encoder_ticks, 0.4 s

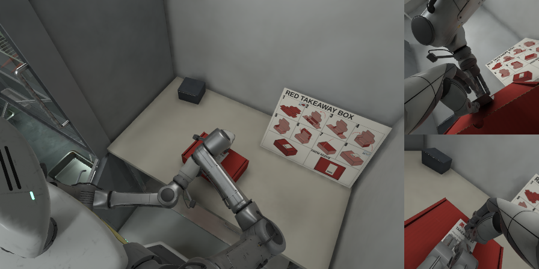R joints 40 26 -55 102 19 -82 65, 640 -48 898, -6 6 -100, 100 6 -5, 0, tips 17 44 134, 25 55 135, 7 54 135, -11 55 131. L joints 10 11 -56 89 -86 -51 100, 565 -39 915, 84 -10 -53, -53 6 -85, 31, tips 15 -27 134, 25 -74 135, 7 -74 135, -12 -74 132. Torso joints 810. Base. Camera 120 -300 1827, 48 32 -82, 53 -85 -2
2500,2339,1426,3207,2259,1120,2789,0,17,44,134,25,55,135,7,54,135,-11,55,131,2164,2176,1414,3061,1069,1466,3190,31,15,-27,134,25,-74,135,7,-74,135,-12,-74,132,810,0,0,2048

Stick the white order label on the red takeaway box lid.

2488,2335,1419,3185,2244,1148,2788,0,18,47,133,25,53,134,6,54,134,-11,55,131,2158,2178,1411,3067,1067,1465,3189,30,14,-27,134,25,-74,136,7,-74,135,-12,-74,132,810,0,0,2048
